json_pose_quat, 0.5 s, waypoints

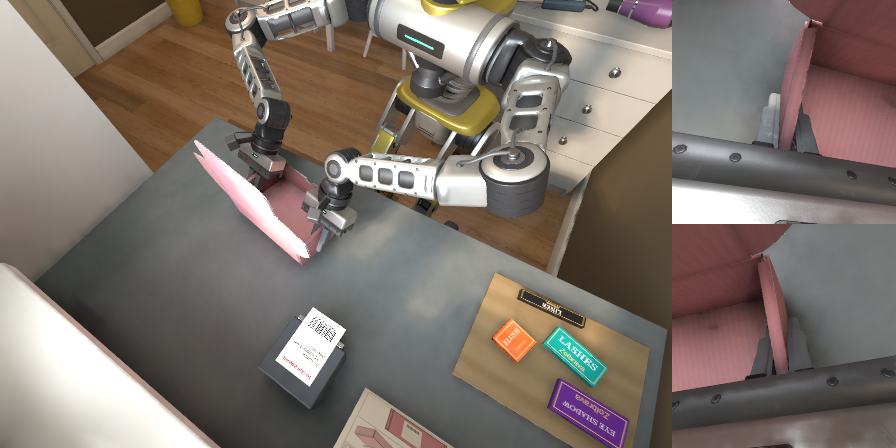R 525 -151 788, 60 3 -80, 4 -100 0, 9. L 509 73 785, 48 2 -88, 5 -100 0, 10. Base. Camera 695 360 1459, -32 -38 -87, -70 71 -5
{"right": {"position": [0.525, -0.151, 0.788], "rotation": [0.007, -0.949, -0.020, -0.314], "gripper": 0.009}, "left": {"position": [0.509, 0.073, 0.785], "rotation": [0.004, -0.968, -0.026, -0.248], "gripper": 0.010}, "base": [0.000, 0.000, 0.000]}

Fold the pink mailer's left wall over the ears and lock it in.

{"right": {"position": [0.525, -0.153, 0.780], "rotation": [0.008, -0.946, -0.025, -0.324], "gripper": 0.000}, "left": {"position": [0.512, 0.071, 0.783], "rotation": [0.006, -0.968, -0.028, -0.250], "gripper": 0.006}}
